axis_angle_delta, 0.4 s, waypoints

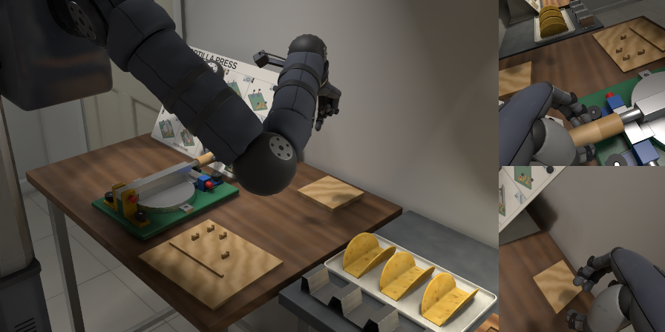R 509 -250 224, 0 0 -100, 91 42 0, 32, tips 15 23 124, 24 70 125, 6 70 125, -10 40 66, -21 39 60. L 446 26 79, -41 -3 -91, -6 100 -1, 23, tips 12 -26 124, 23 -64 125, 6 -65 125, -10 -43 56, -22 -42 51. Base. Camera -333 -988 699, 59 66 -46, 75 -67 0

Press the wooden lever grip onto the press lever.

right position: -0.1 0.0 0.1; rotation: 0.29 -0.49 -0.82 0.5; thumb: -0.1 0.0 0.0; middle: 0.0 0.0 0.0; ring: 0.0 0.0 0.0; little: 0.0 0.0 0.0
left position: -0.2 -0.1 0.0; rotation: 0.48 0.71 -0.51 0.1; gripper: 0.9; thumb: 0.5 -1.7 -0.4; index: -0.1 0.6 -0.1; middle: 0.0 1.0 -0.3; ring: 0.0 0.0 0.0; little: 0.1 0.1 0.1
base: 0.0 0.0 0.0
